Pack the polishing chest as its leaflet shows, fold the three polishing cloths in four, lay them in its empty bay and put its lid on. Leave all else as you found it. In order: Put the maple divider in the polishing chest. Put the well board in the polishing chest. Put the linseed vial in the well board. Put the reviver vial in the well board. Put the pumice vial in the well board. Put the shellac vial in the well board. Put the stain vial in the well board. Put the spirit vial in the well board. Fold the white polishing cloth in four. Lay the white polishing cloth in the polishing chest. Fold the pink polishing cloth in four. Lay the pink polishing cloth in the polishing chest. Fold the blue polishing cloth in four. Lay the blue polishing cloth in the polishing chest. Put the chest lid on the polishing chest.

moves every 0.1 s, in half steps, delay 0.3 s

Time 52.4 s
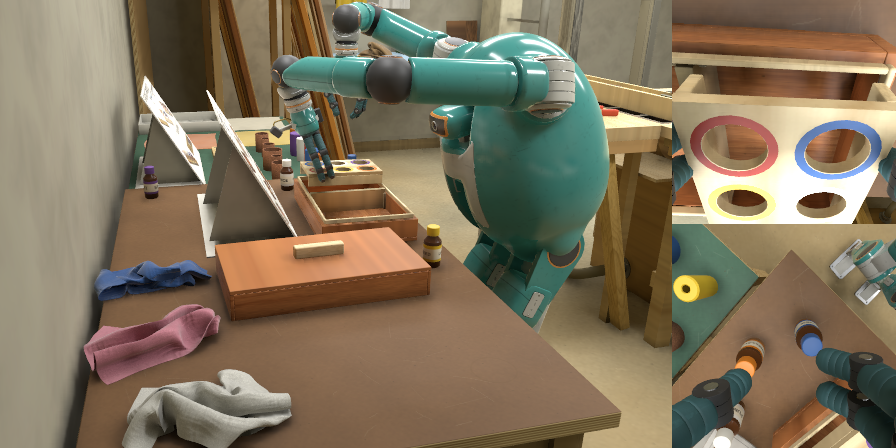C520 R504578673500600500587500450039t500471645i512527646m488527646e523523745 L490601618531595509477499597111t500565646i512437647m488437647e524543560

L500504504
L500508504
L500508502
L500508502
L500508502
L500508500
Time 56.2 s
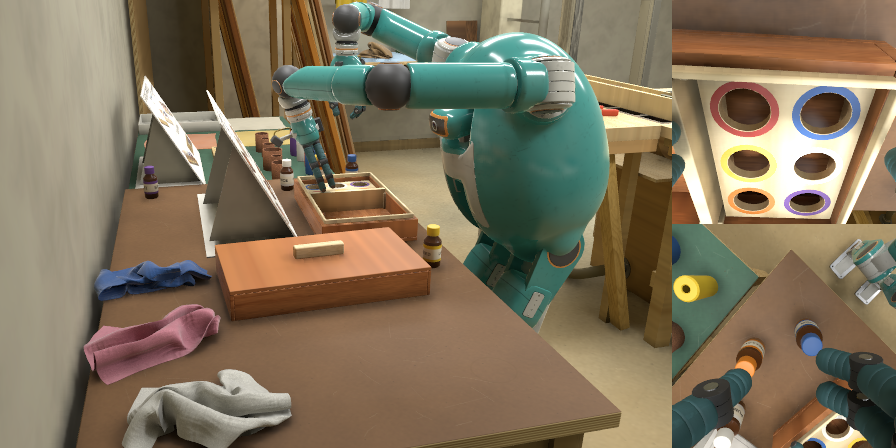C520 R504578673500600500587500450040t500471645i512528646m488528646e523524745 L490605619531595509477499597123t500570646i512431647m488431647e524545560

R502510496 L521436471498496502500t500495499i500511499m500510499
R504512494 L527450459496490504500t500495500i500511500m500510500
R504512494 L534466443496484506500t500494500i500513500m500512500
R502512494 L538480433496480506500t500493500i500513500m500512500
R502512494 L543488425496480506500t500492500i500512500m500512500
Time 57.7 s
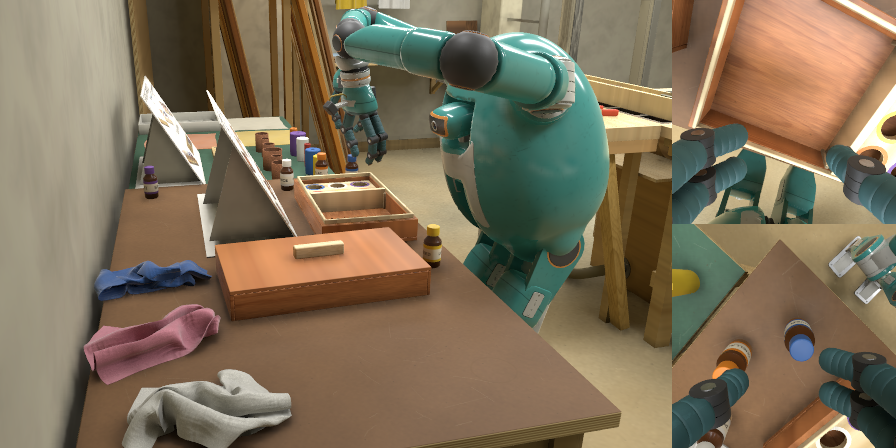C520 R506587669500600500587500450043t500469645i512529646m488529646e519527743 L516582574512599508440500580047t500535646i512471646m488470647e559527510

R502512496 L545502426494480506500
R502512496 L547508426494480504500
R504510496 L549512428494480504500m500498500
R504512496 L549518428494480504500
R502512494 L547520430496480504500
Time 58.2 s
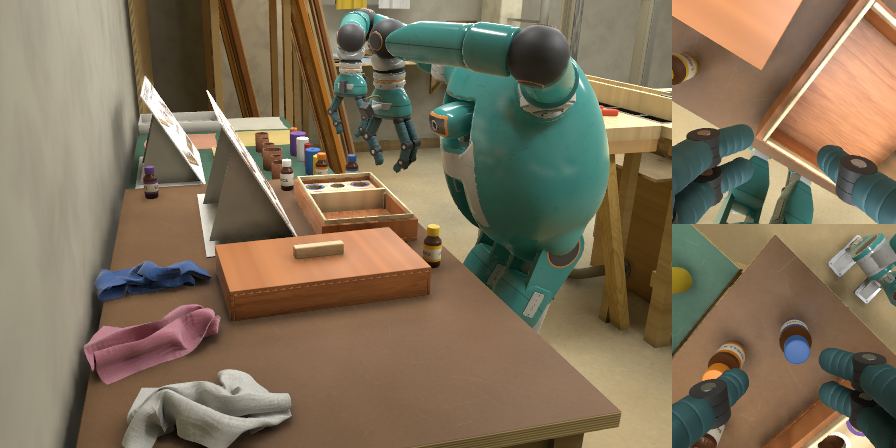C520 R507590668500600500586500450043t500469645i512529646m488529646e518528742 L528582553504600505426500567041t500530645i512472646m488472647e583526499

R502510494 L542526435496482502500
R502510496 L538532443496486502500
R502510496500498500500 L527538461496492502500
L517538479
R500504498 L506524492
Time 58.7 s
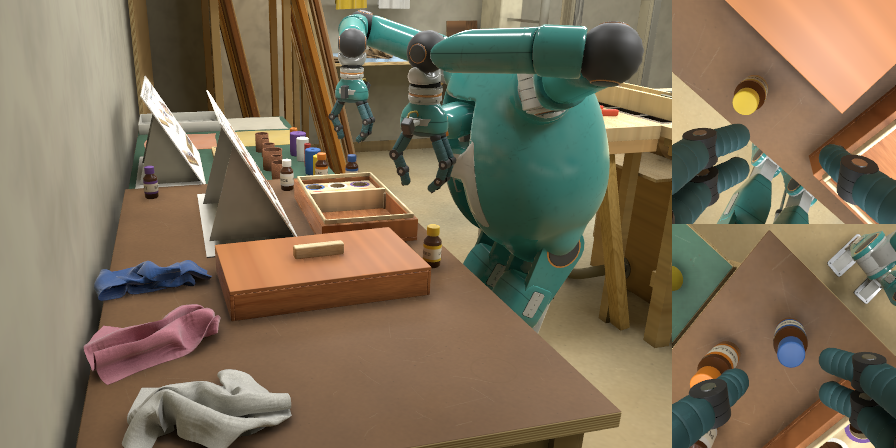C520 R508593666500600500586500450043t500469645i512529646m488529646e516529741 L540588535500600501415500552042t500531646i512471647m488471647e607524497

R500502500
hold
hold
R500506500 L500506500
R500512500 L500514500
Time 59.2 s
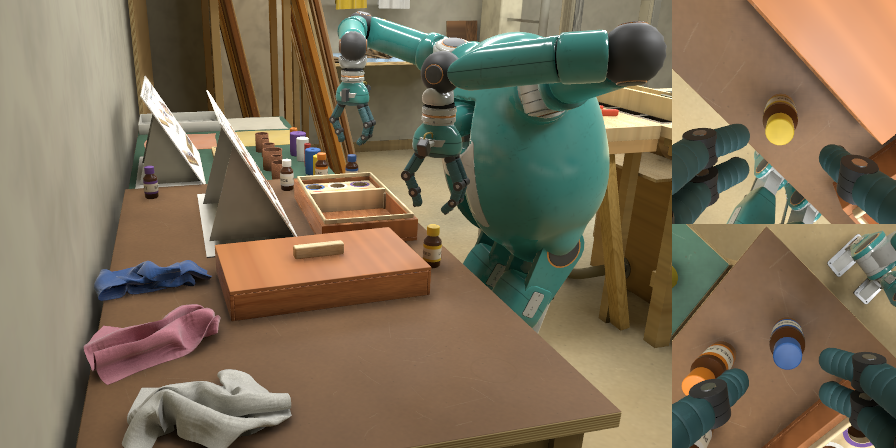C520 R508594666500600500587500451043t500469645i512529646m488529646e516530740 L543594530500600499414500550042t500531646i512471647m488471647e610525497

R500520500 L502522500
R500524500 L502526500502498500500
R500526498 L500528500
R502526498 L500528500
R502528500498502500500 L502528500
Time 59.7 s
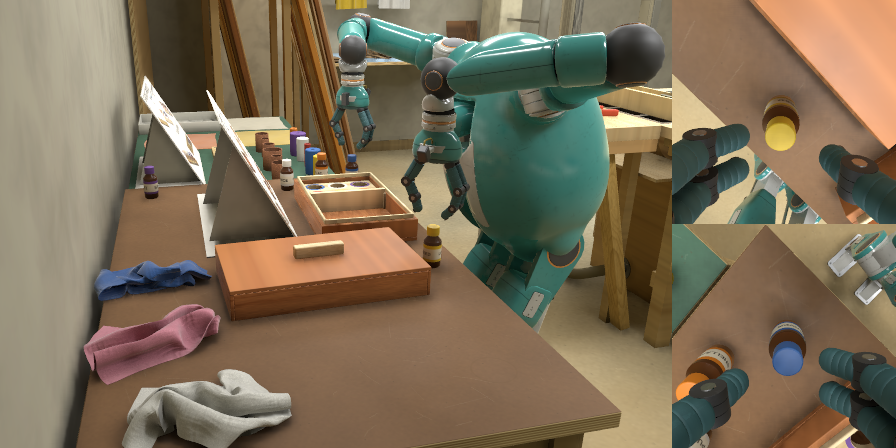C520 R508599666500600500587500451043t500469645i512529646m488529646e515531740 L544599530500600500413500550042t500531646i512471647m488471647e609525496

R500526500 L502528500
R500520500 L502522502
R500514498 L502518500500500498500
R500508500
hold
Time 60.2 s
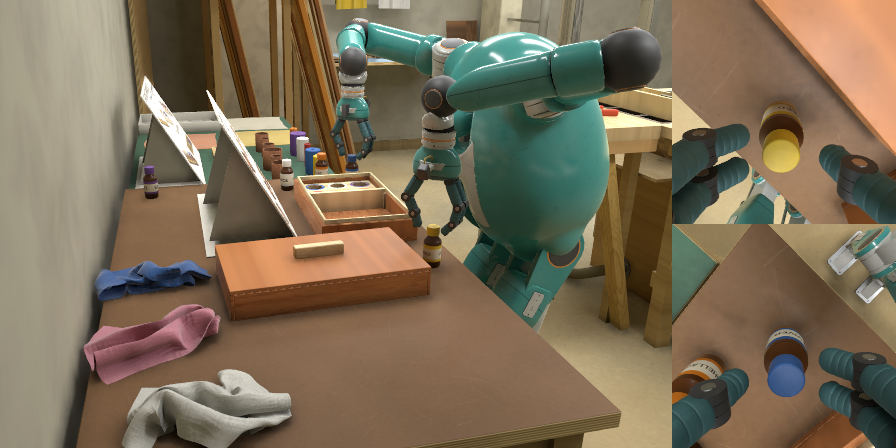C520 R508605666500600499586500450043t500469645i512529646m488529646e514535740 L544606531500600500413500550042t500531646i512471647m488471647e608527496

hold
hold
Rt500504500i500496500m500496500 Lt500495500i500504500m500504500
Rt500505500m500495500 Li500505500m500505500
Rt500505500i500495500 Lt500495500m500505500
Rt500505500i500496500m500495500 Lt500494500i500505500m500505500
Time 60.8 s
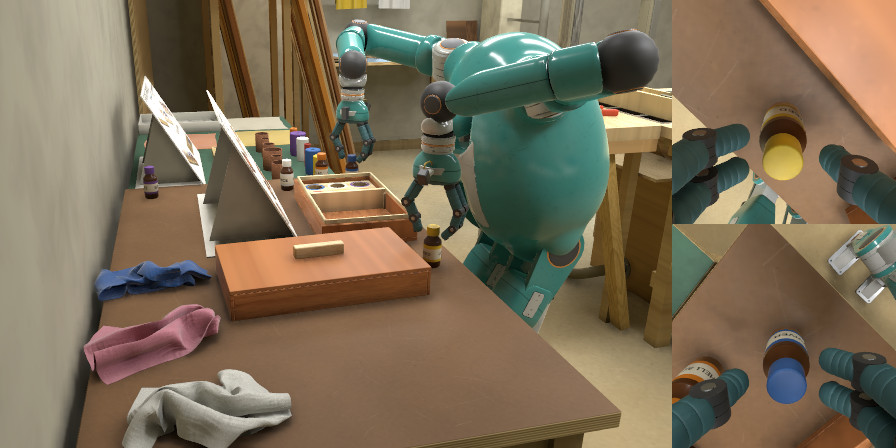C520 R508606666500600499586500450042t500470645i512529646m488529646e514535740 L544607530500600500413500550041t500530646i512472647m488471647e607527496

Rt500505500i500496500m500495500 Lt500495500i500505500m500505500
Rt500505500i500496500 Lt500494500i500505500m500505500
Rt500505500i500496500m500495500 Lt500495500i500505500m500505500
Rt500505500i500496500m500495500 Lt500495500i500505500m500505500
Rt500505500i500496500 Lt500494500i500505500m500505500
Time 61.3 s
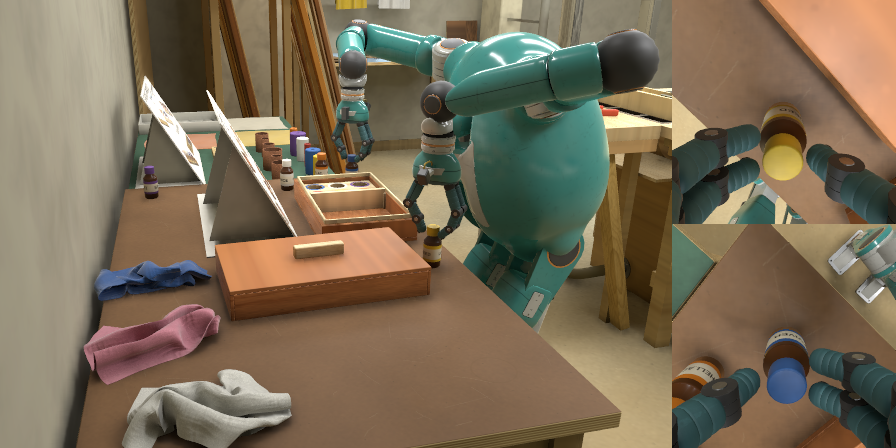C520 R508606666500600499586500450027t500478645i512522646m488521646e514535740 L544607530500600500413500550025t500521646i512479647m488479647e607527496

Rt500505500i500496500m500495500 Lt500494500i500505500m500505500
Rt500499500i500496500m500500501 Lt500498500i500501500m500501500
Rt500499500i500496500m500500499 Lt500493497i500505498m500505498
Ri500495500m500500499 Lt500487494i500509496m500510496
Rt500504499i500499500m500496499 Lt500483492i500513495m500513495
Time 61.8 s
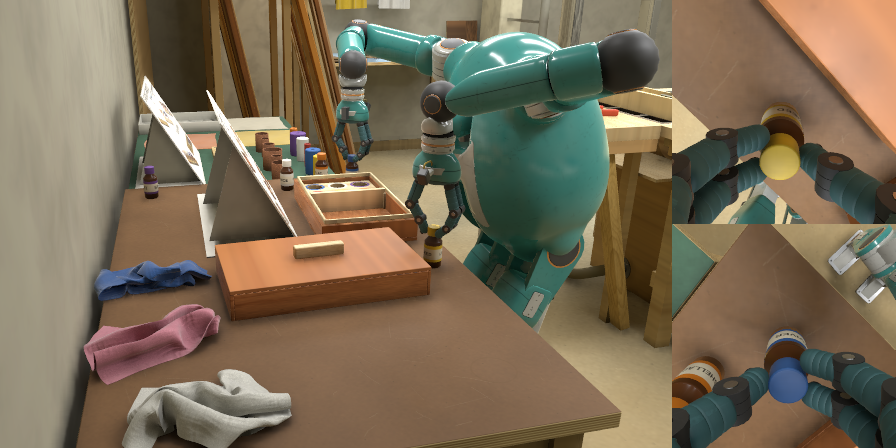C520 R508606666500600499586500450018t500482646i512517646m488518647e514535740 L544606530500600500413500550017t500517647i512483647m488483647e607527496

Rt500511496i500496498m500492498
Ri500496498m500492498 Lt500484493i500513495m500514495
Rt500511495i500493497m500491497
Rt500511496
Rm500490497
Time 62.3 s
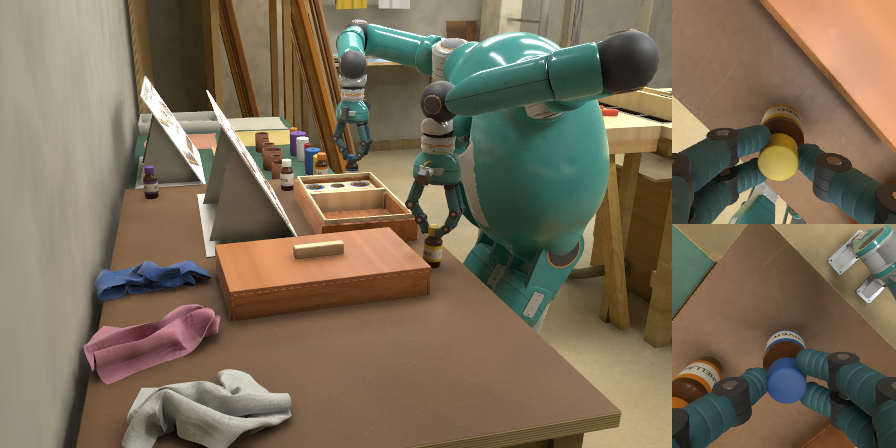C520 R508606666500600499586500450015t500484645i512515646m488517646e514535740 L544607530500600500413500550014t500515645i512484646m488484647e607527496

Ri500493497
hold
R500498500
R500488500 L500492500
R500472500 L500480500
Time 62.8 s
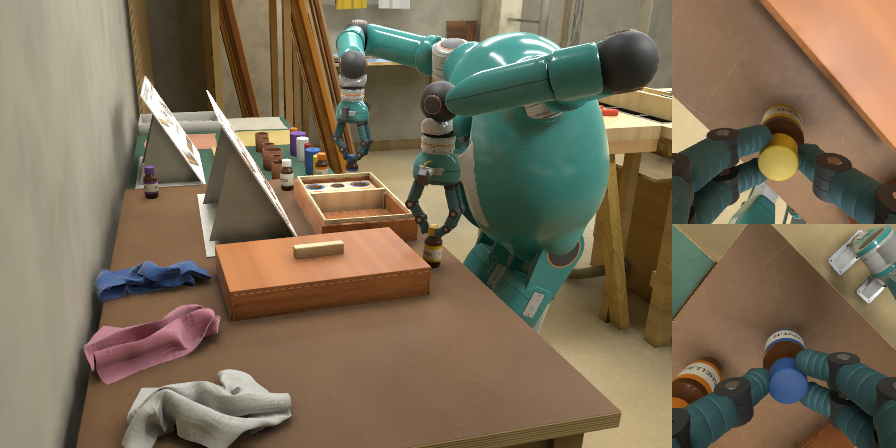C520 R508606666500600499586500450014t500484645i512515646m488516647e514535740 L544607530500600500413500550014t500515645i512484646m488484647e607527496

R500454500 L500468500
R500442498502498500500e506466498 L500460502
R498438498t500512495i500492497m500489496 L500458502
R496440496t500513495i500491497m500488496 L500456500
R492450488t500515494i500490496m500486495 L500458500500500500500
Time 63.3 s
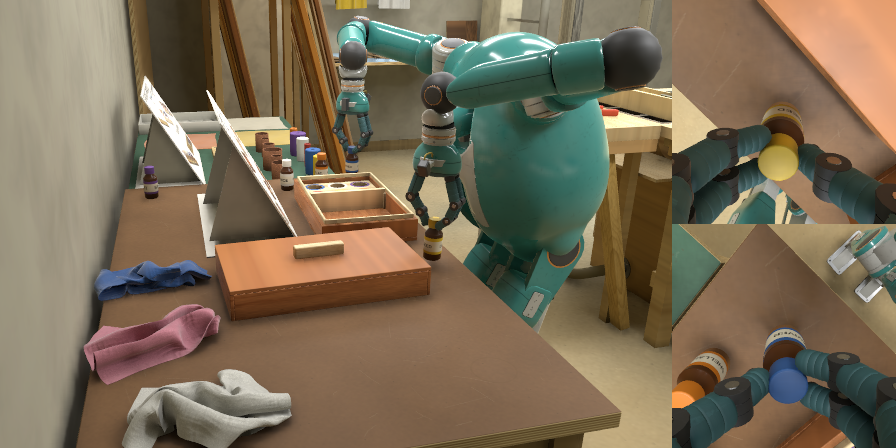C520 R508597666500600500587500450014t500484645i512515646m488516647e515531740 L544600531500600500413500550014t500515645i512484646m488484647e609526496

R487464476 L498458502
R477478461 L496464506
R472490453 L492468510
R470498447 L487476516500500500500
R468500445 L483482519
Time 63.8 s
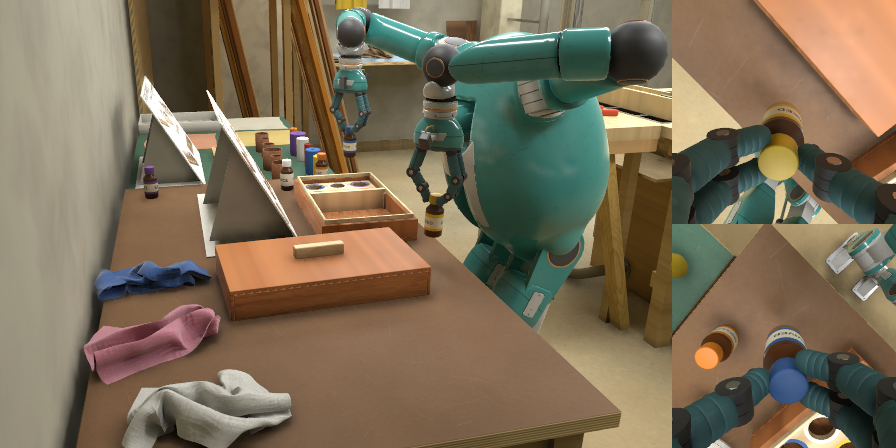C520 R505585660500600500587500451014t500485645i512515646m488516647e512526735 L544589531500600500413500550014t500515645i512484646m488484647e610524497

R468500445 L479488525
R468500445 L477492531e460498501
R468500445e476498445 L475496535
R468500445 L475496535
R468498445 L475496533
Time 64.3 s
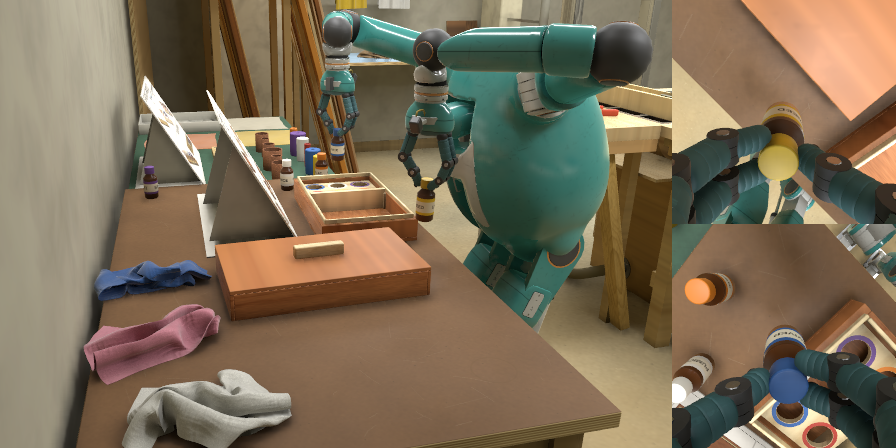C520 R497585646500600501587500451014t500485645i512515646m488516647e503528720 L539585537500600500413500550014t500515645i512484646m488484647e602524497

R468502447 L475498533
R470506449 L475498535
R474510453 L473496535
R479522465 L473496535
R487534478 L475496533
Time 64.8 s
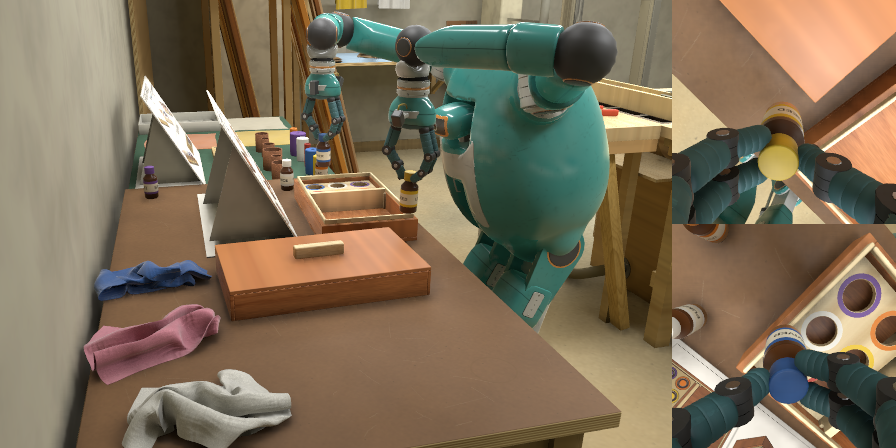C520 R489585631501600501587500450014t500485645i512515646m488516647e498529705 L532584546500600500413500550014t500515645i512484646m488484647e589525498

R494536490 L481498527
R498530496 L485498519
R500518500
hold
L500500500
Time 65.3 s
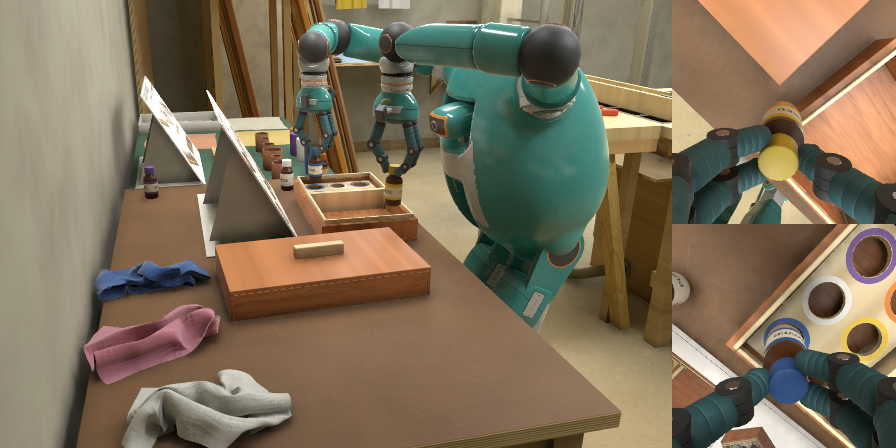C520 R485593625500600500587500450014t500485645i512515646m488516647e496534699 L526583554500600500413500550014t500515645i512484646m488484647e578526500

hold
R500500500
R498502496
R498504492t500514494i500490497m500485494
R498506494
R500508498e500496498
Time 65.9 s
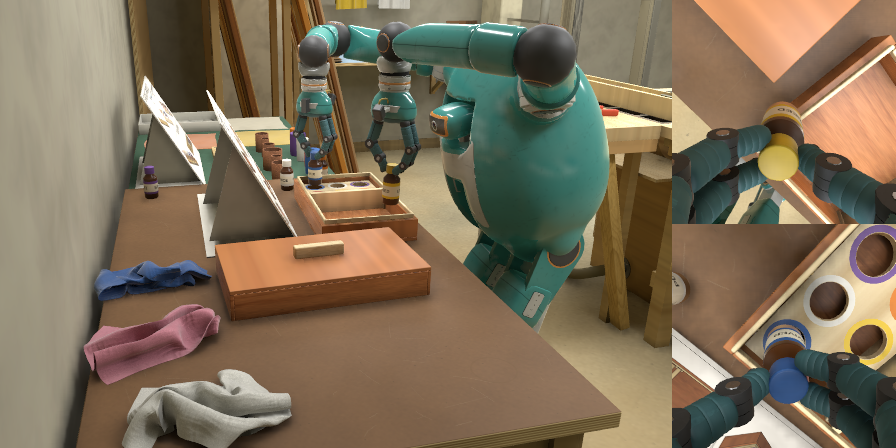C520 R485594625500600500587500450014t500485645i512515646m488516647e496535699 L526583555500600500413500550014t500515645i512484646m488484647e578526500

R500510500
R500510502
R500510502
R500510500
R500510500
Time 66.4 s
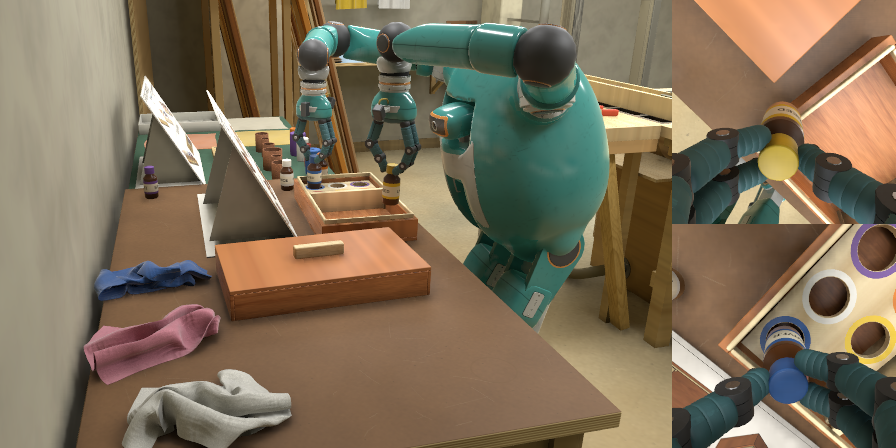C520 R485596624500600500587500450014t500484645i512514646m488516646e496535698 L526583554500600500413500550014t500515645i512484646m488484647e578526500

R500510500
R500510500
R500510500
R500510500
R502508500
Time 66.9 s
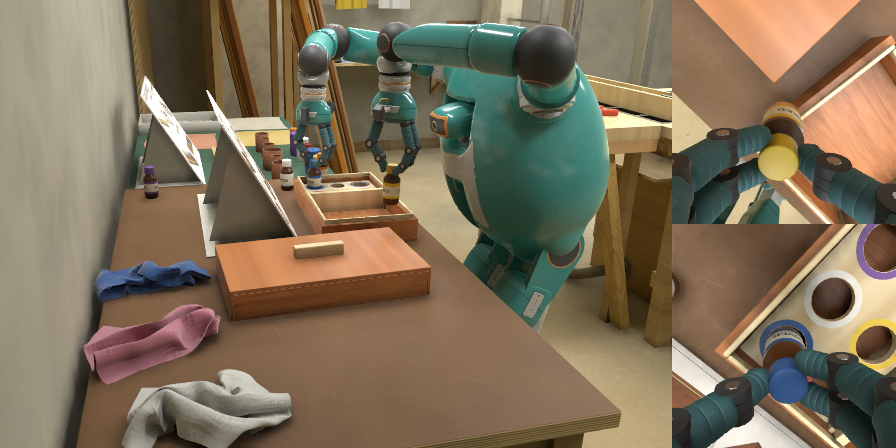C520 R485600624500600500587500450014t500484645i512514646m488516646e496536698 L526583554500600500413500550014t500515645i512484646m488484647e578526500

R502510500
R500510500
R500510500
R500508500
R500506500
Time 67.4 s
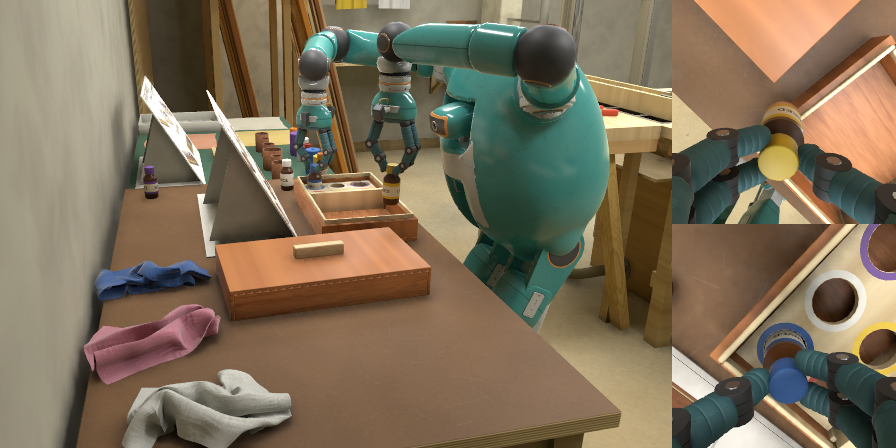C520 R485602624500600500587500450014t500484645i512514646m488516646e495538698 L526583554500600500413500550014t500515645i512484646m488484647e578526500

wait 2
Rt500507497i500495498m500492497
Rt500501500i500499500m500499500
Rt500499500i500502500m500502500
Rt500498500i500503500m500503500
Rt500497500i500504500m500504500
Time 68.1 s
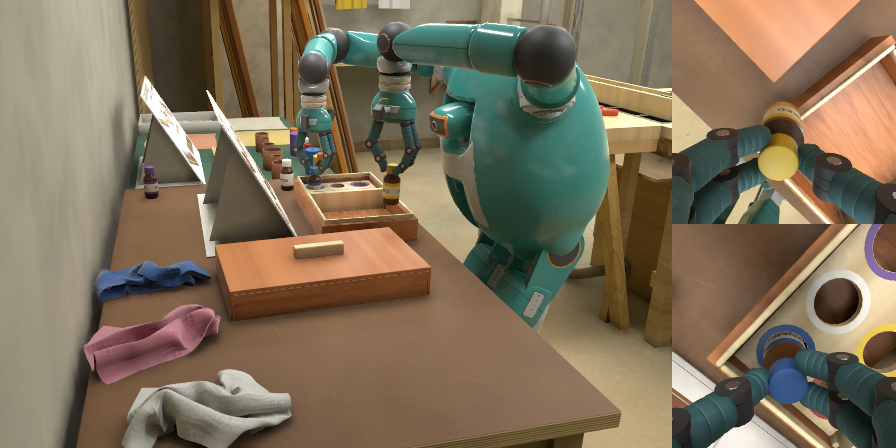C520 R485603624500600500587500450015t500483645i512514646m488516646e495539698 L526583554500600500413500550014t500515645i512484646m488484647e578526500

Rt500492500i500509500m500508500
Rt500490500i500510500m500508500
Rt500493500i500507500
hold
hold
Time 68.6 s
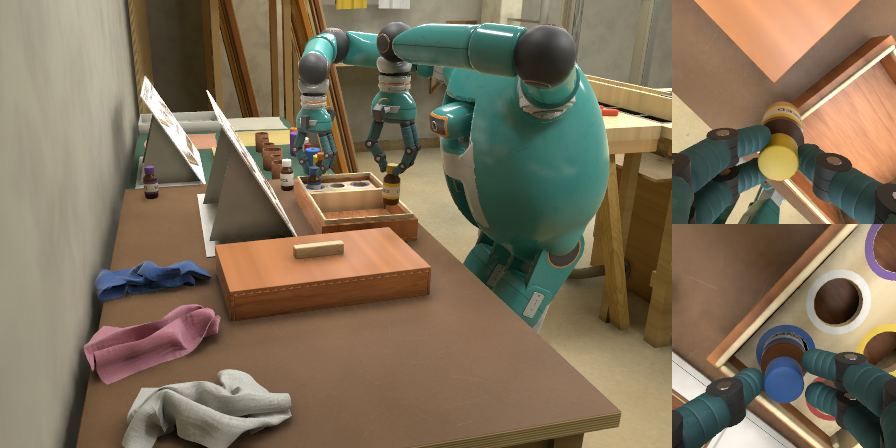C520 R485603624500600500587500450030t500476646i512523646m488524647e495539698 L526583554500600500413500550014t500515645i512484646m488484647e578526500

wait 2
R500490500t500497500i500503500m500503500 L496498514
R500476500 L489498528
R500462500m500502500 L482498545
R498454502 L478498557
R496454504 L476498563e437494536
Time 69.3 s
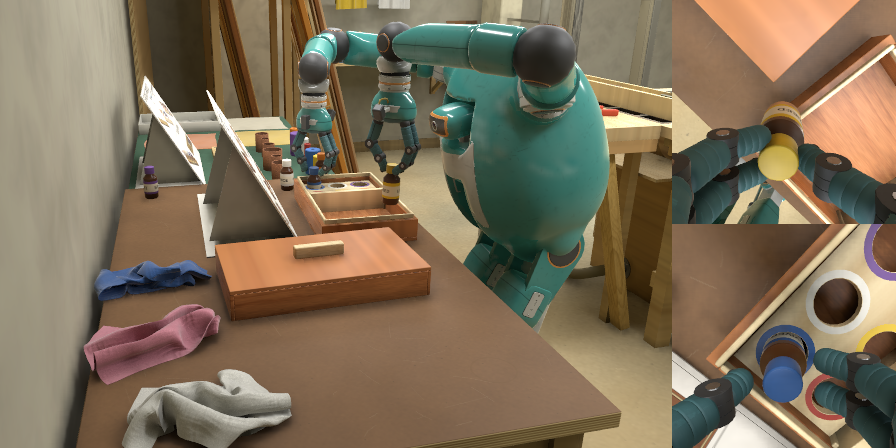C520 R485602624500600500587500450039t500471646i512527646m488528647e495538698 L525583556500600500413500550014t500515645i512484646m488484647e575526502

R494460510 L476498563
R489470516 L476498563
R485478523 L476500563
R479486533 L476498563
R475494539 L476498563
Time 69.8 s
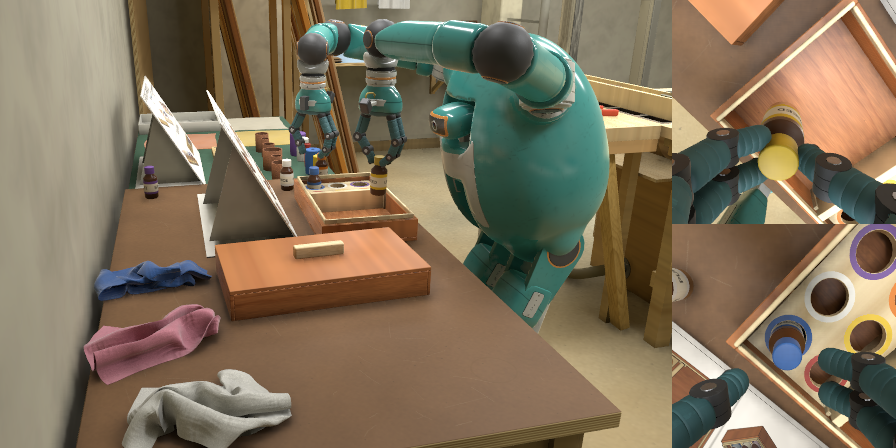C520 R484591625500600500587500450042t500470646i512529646m488529647e497532700 L519583572500600500413500550014t500515645i512484646m488484647e559525510

R473500541e507496530 L476498563
R473500541e509494532 L476498563498500500500
R472498543 L476498561
R472498543 L476500561
R472500543 L476504563e464496555
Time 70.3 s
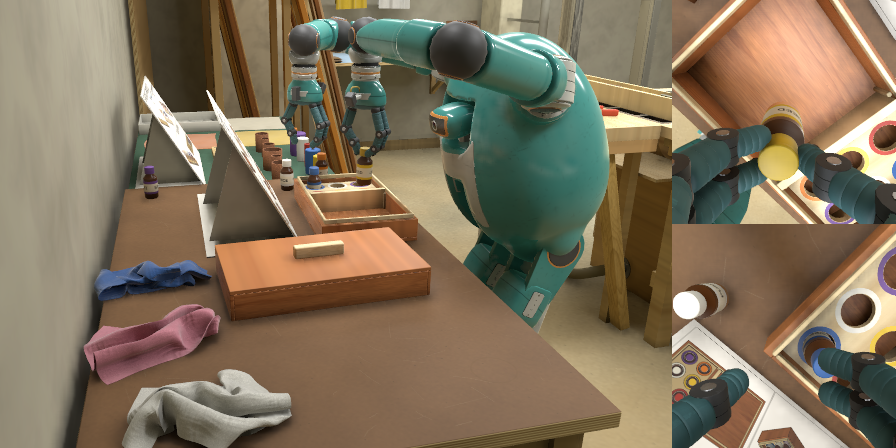C520 R477588636500600500587500451042t500470646i512529646m488529647e498531708 L512582591500600500413500550014t500515645i512484646m488484647e544525524

R473500541 L476506561e466496557
R475502539 L476510559t500485494m500514494
R477508537 L478518553
R479514531 L483526541
R485522523 L489538528
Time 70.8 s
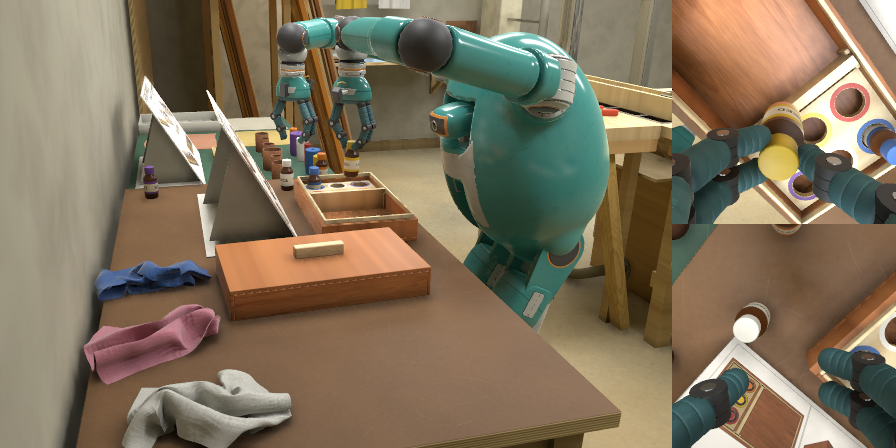C520 R470588646500600500587500451042t500470646i512529646m488529647e501532716 L506583606501600499413501550014t500515645i512484646m488484647e534525539

R492524512 L494540512
R498522504 L498534502
R500514500 L502520500
R500506498 L502506500
hold
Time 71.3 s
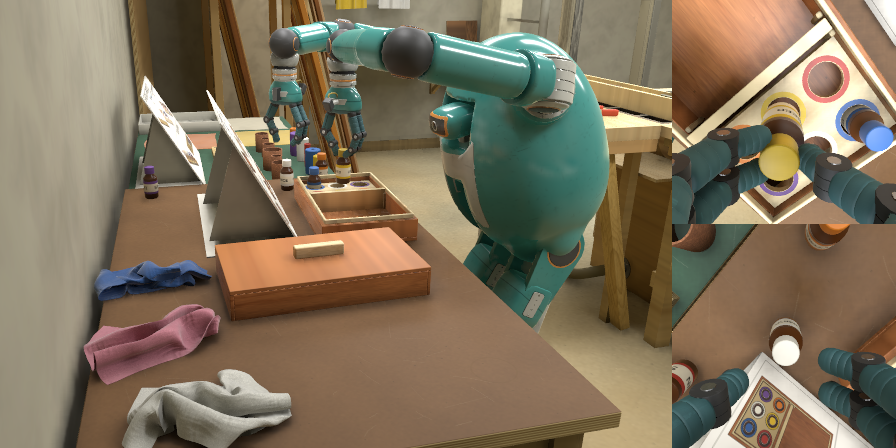C520 R466593653500600500587500450042t500470646i512529646m488529647e501535719 L502593614500600499413501550014t500515646i512484646m488484646e530530545

hold
L500500500
L500502502
L502506504
L500510504
L500510502
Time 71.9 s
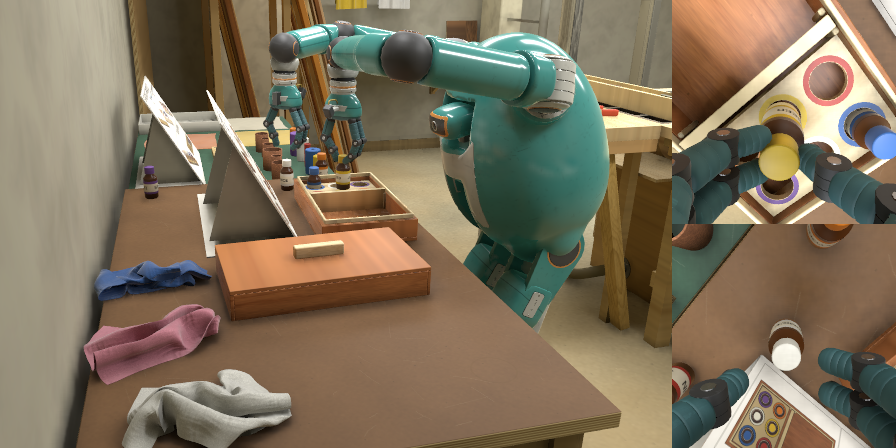C520 R466594652500600500587500450042t500470646i512529646m488529647e501535719 L503594615500600500413500550014t500515646i512484646m488484646e530531545

L500510500
L500512498
L500512498
L500510500
L500510500
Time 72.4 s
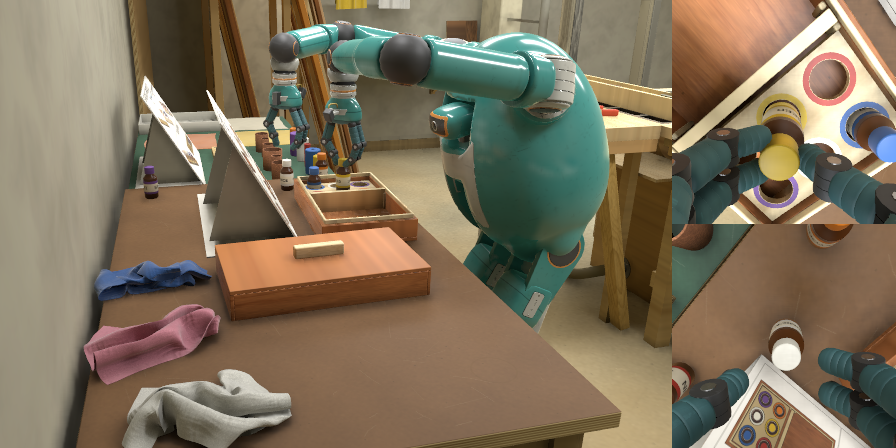C520 R466594652500600500587500450042t500470646i512529646m488529647e501535719 L503597615500600500413500550014t500515646i512484646m488484646e529532545

L500510500
L500510500
L500510500
L500510500
L500510500
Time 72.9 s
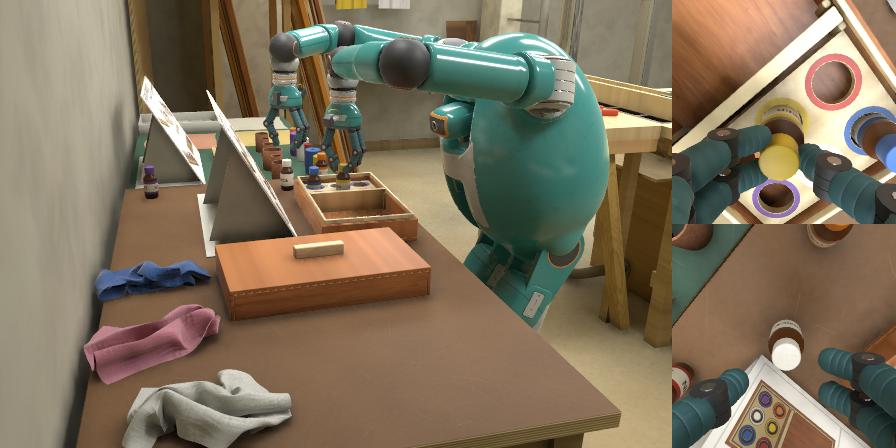C520 R466594652500600500587500450042t500470646i512529646m488529647e501535719 L503600615500600500413500550014t500515646i512484646m488484646e529534545

L500512500
L502512500
L500510500
L500508500
L500506500
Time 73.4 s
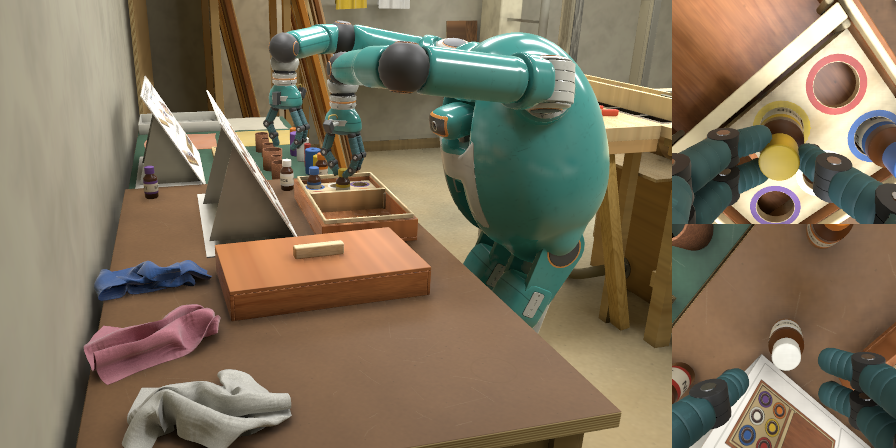C520 R466594652500600500587500450042t500470646i512529646m488529647e501535719 L503603615500600500413500550014t500515646i512484646m488484646e529536545

hold
hold
R500506500
R500512500
R500520500
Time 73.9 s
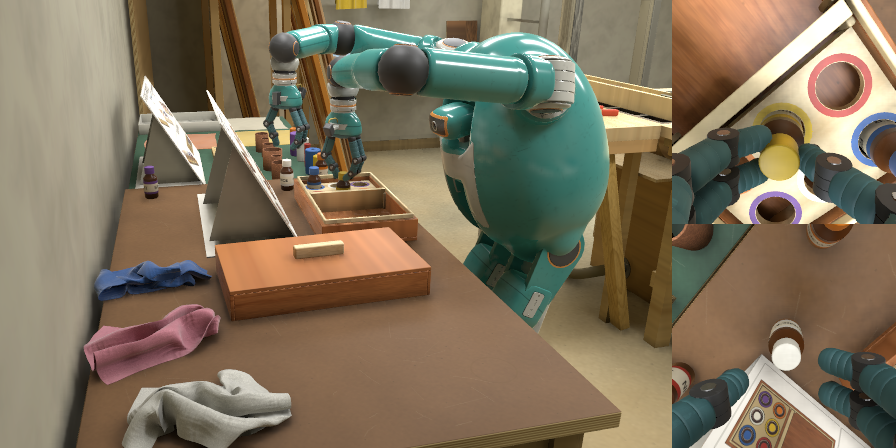C520 R466594652500600500587500450042t500470646i512529646m488529647e501535719 L503604615500600500413500550014t500515646i512484646m488484646e529536545

R500524500
R500526500
R500526498
R502528498e498506498
R500526498
